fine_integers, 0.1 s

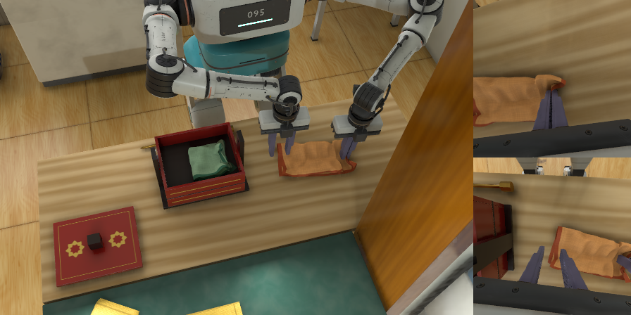R 430 -8 61, 0 0 -100, 14 99 -1, 36. L 468 190 13, 0 -4 -100, 14 99 -4, 2. Base. Camera 1152 -358 1227, -53 16 -84, 28 96 1
42994,-780,6101,-2261,-31319,78,3568,46786,19033,1312,-2284,-31318,662,190,0,0,0

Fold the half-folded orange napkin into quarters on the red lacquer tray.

43034,-758,6088,-2261,-31314,85,3568,46690,19127,922,-2288,-31274,632,44,-4,7,3
